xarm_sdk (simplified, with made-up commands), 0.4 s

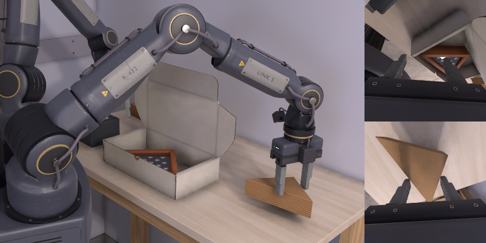R 607 -269 80, 0 0 -100, 100 3 0, 62. L 317 211 128, 0 -41 -91, 95 -29 13, 76. Base. Camera -34 -1064 598, 38 86 -35, 92 -40 2
right.set_servo_cartesian([607.4, -269.1, 80.5, -179.8, 0.3, 91.9])
right.set_gripper_position(475)
left.set_servo_cartesian([316.7, 211.0, 128.3, 171.7, 22.8, 69.5])
left.set_gripper_position(586)
base.move(0.0, 0.0, 0.0)

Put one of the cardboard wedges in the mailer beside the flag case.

right.set_servo_cartesian([546.4, -211.6, 126.9, -178.2, 1.1, 77.4])
right.set_gripper_position(459)
left.set_servo_cartesian([316.7, 232.2, 130.9, 168.9, 19.7, 52.6])
base.move(-0.1, 0.1, 0.0)
